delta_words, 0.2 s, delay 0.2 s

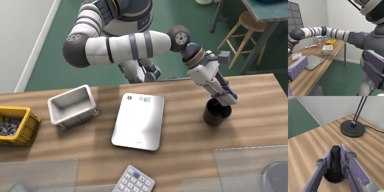R 229 443 276, 68 60 -43, -54 0 -84, 20. L 201 332 665, -91 7 -40, -40 4 92, 120. Camera 978, -5 84 54, 100 6 0

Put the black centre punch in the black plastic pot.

R down 49 away 1 tipaway 0 close 20 L right 0
